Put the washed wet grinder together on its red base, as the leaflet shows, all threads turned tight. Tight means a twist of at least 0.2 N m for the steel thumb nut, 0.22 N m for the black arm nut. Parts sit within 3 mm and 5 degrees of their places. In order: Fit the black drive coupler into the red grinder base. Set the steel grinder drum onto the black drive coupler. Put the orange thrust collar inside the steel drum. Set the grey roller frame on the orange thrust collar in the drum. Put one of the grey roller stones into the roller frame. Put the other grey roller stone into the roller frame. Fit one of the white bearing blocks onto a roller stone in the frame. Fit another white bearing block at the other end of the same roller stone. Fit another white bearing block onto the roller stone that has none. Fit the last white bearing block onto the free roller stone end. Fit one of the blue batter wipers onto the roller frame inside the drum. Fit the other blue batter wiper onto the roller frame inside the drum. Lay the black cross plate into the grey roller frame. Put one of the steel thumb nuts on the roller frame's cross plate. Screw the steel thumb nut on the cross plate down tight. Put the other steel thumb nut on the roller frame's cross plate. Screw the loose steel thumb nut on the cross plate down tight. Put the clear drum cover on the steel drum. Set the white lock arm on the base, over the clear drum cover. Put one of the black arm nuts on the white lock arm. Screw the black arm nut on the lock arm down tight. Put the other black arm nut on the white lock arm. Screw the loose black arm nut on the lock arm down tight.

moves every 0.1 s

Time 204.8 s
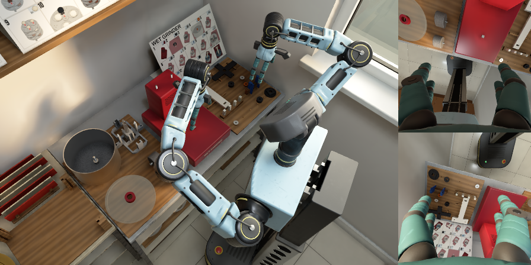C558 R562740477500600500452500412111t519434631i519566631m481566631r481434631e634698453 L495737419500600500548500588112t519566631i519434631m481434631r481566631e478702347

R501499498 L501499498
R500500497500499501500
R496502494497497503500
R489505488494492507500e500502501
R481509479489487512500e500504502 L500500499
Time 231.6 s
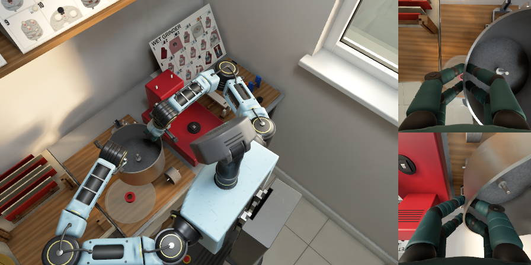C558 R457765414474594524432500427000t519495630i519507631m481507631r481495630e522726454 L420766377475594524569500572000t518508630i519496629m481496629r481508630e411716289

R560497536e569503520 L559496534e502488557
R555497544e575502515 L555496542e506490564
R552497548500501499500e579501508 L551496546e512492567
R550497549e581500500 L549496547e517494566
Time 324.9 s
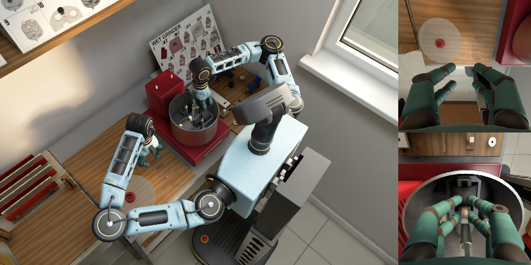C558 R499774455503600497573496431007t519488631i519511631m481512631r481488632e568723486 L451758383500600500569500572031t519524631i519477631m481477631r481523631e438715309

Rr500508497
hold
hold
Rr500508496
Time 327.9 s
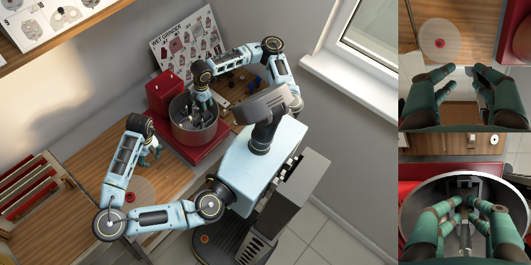C558 R499777455501600497572498431007t519488631i519511631m481512631r481488631e569724486 L451758383500600500569500572031t519524631i519477631m481477631r481523631e438715309

R501517499
R501512499
Rr500509497
R501506499501500500500m500491497r500509497
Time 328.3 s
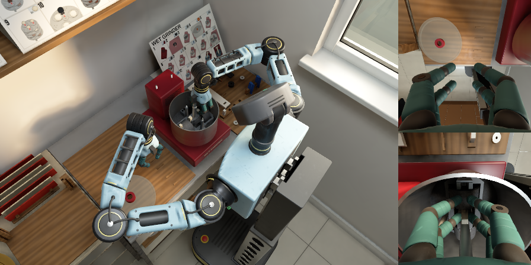C558 R499781455500600497572498431007t519488631i519511631m481512631r481488630e570725486 L452758383500600500569500572031t519524631i519477631m481477631r481523631e438715309

hold
hold
hold
R500499499
R500492499r500510498
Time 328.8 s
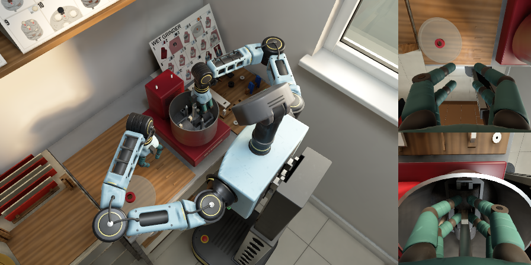C558 R499780455500600498572499431007t519488631i519511631m481512631r481488631e570725486 L451758383500600500569500572031t519524631i519477631m481477631r481523631e438715309

R500486499
R501481499
R502480499
R502481499
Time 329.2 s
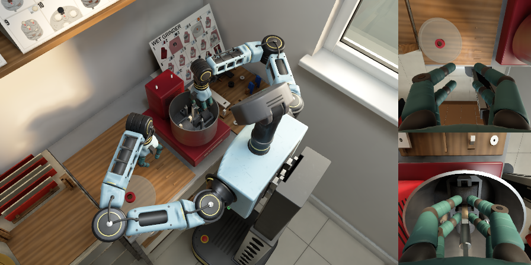C558 R499775455500600498572499431007t519488631i519511631m481512631r481488632e570723486 L451758383500600500569500572031t519524631i519477631m481477631r481523631e438715309

R501487500r500509496
hold
hold
hold
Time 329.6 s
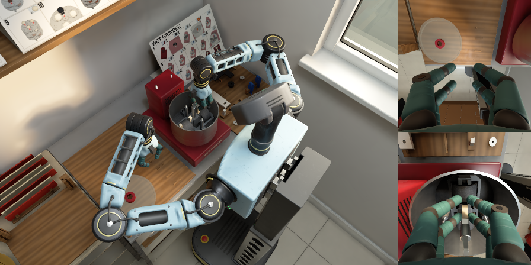C558 R499772455500600498572498431007t519488631i519511631m481512631r481489632e569722486 L451758383500600500569500572031t519524631i519477631m481477631r481523631e438715309

hold
R502500499
R503501499m500490496
R503503499r500508496
R502504499
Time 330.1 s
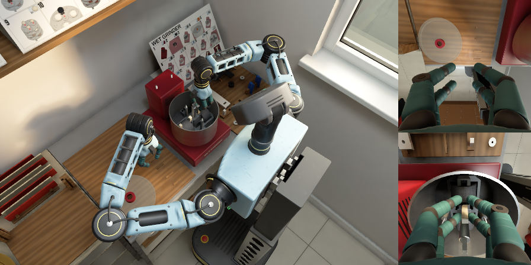C558 R500773455500600498572498431007t519488631i519511631m481512631r481488631e570722486 L451758383500600500569500572031t519524631i519477631m481477631r481523631e438715309

R501505499
R500505499m500490496r500509496
R500505499
R501505499
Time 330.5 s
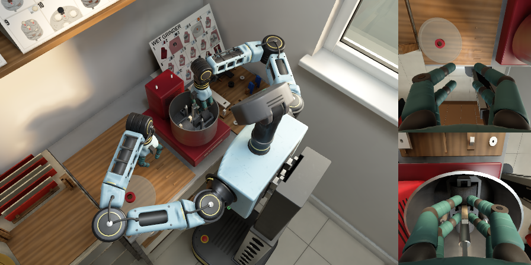C558 R499775455500600498572498431007t519488631i519511631m481512631r481488631e570723486 L451758383500600500569500572031t519524631i519477631m481477631r481523631e438715309

R501504499
hold
hold
hold
R501505499
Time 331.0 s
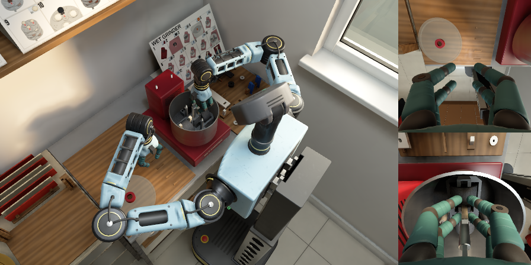C558 R499776455500600498572498431007t519488631i519511631m481512631r481488631e570723486 L451758383500600500569500572031t519524631i519477631m481477631r481523631e438715309

R501511499r500509496
R501516499
R501517499m500490496
R501512499
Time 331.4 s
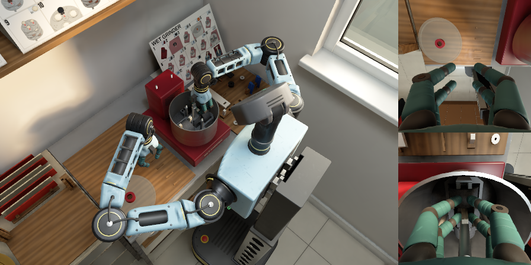C558 R499780455501600498572498431007t519488631i519511631m481512631r481488631e570725486 L451758383500600500569500572031t519524631i519477631m481477631r481523631e438715309

hold
hold
Rm500490497
hold
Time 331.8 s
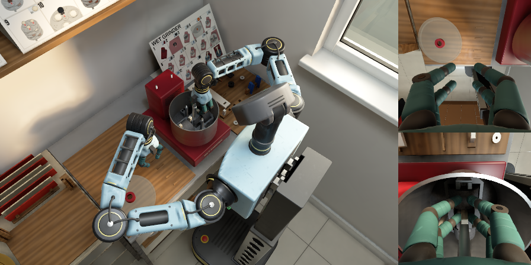C558 R500781455500600498572499431007t519488631i519511631m481511631r481488630e570726486 L452758383500600500569500572031t519524631i519477631m481477631r481523631e438715309

hold
R501498499r500510497
R501492499r500510498
R500486500
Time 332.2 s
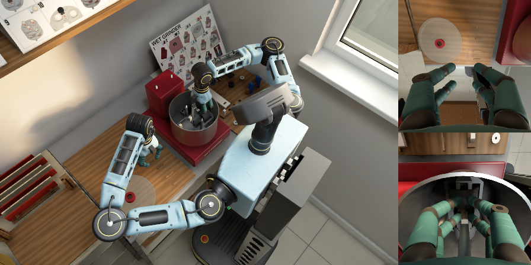C558 R499779455500600498572498431007t519488631i519511631m481511631r481488631e570725486 L451758383500600500569500572031t519524631i519477631m481477631r481523631e438715309

R501481500
R502480499m500491497e498490499
R502481499e498490499
R501487499r500510496
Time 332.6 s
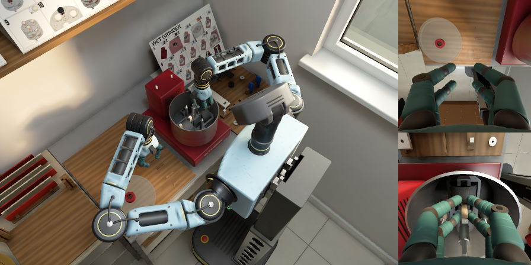C558 R500773455500600498572499431007t519488631i519511631m481512632r481488632e570723486 L451758383500600500569500572031t519524631i519477631m481477631r481523631e438715309

Rm500490496
hold
hold
hold
R501501500r500510495
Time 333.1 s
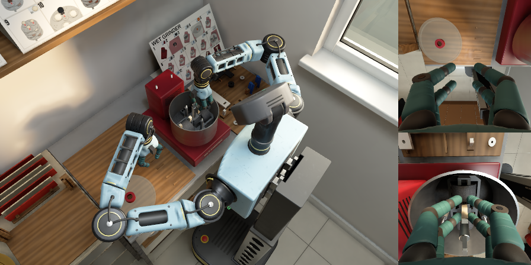C558 R499772455500600498572498431007t519488631i519511631m481512632r481488632e570722486 L451758383500600500569500572031t519524631i519477631m481477631r481523631e438715309

R501503500500501501500m500490495
R501505499
R500506498
R500507498500500500500
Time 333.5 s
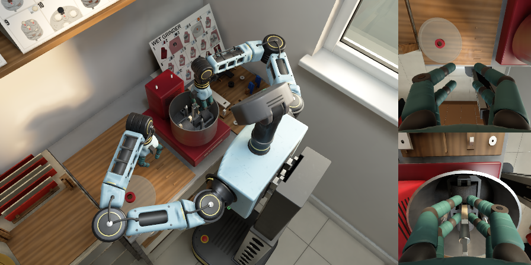C558 R500773455500600498571499430007t519488631i519511631m481512631r481488631e570722486 L451758383500600500569500572031t519524631i519477631m481477631r481523631e438715309

R500507499
hold
hold
hold
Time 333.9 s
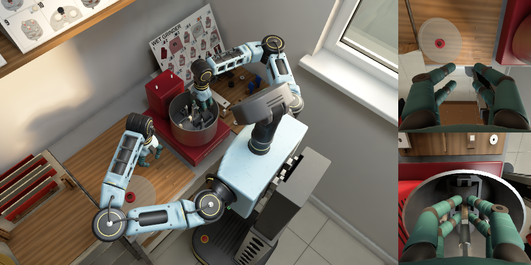C558 R499776455500600498572499430007t519488631i519511631m481512631r481488631e570723486 L451758383500600500569500572031t519524631i519477631m481477631r481523631e438715309

R502500499
Rm500491496
hold
hold
